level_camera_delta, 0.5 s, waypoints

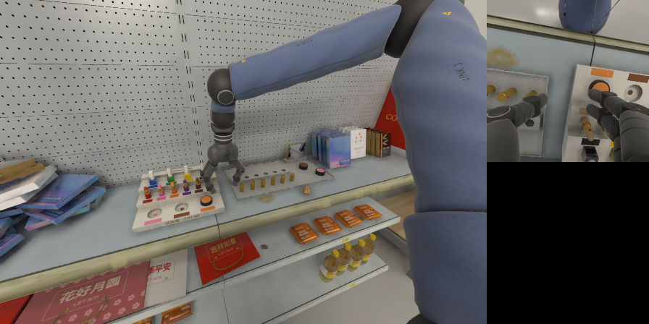R -78 374 515, -5 100 -1, -92 -5 -40, 70, tips 0 -47 177, 15 46 178, -15 45 178. Base. Head -18 28. Camera 450, 0 47 88, 100 0 0

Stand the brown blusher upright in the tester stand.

R673484605500500499503t500499500i500501500m500502500 B500500500
